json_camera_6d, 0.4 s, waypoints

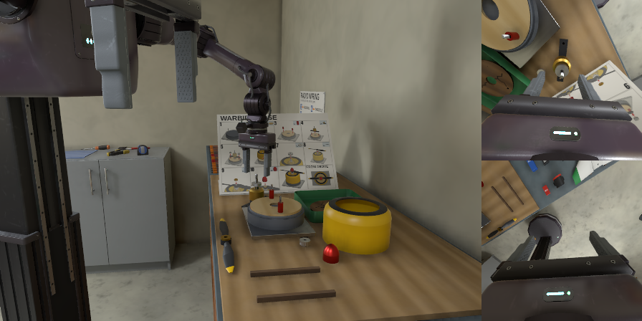R -79 -65 318, 1 98 21, -30 21 -93, 110. L 50 32 1054, 0 98 21, -78 -13 61, 66. Base. Camera 374, -1 -98 -21
{"right": {"position": [-0.079, -0.065, 0.318], "rotation": [0.954, 0.058, -0.293, -0.299, 0.206, -0.932], "gripper": 0.110}, "left": {"position": [0.050, 0.032, 1.054], "rotation": [-0.624, 0.170, -0.763, -0.781, -0.131, 0.610], "gripper": 0.066}, "base": [0.000, 0.000, 0.000]}

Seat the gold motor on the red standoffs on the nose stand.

{"right": {"position": [-0.078, -0.065, 0.318], "rotation": [0.954, 0.057, -0.294, -0.299, 0.206, -0.932], "gripper": 0.110}, "left": {"position": [0.051, 0.106, 1.070], "rotation": [-0.625, 0.173, -0.761, -0.781, -0.126, 0.612], "gripper": 0.066}, "base": [0.000, 0.000, 0.000]}
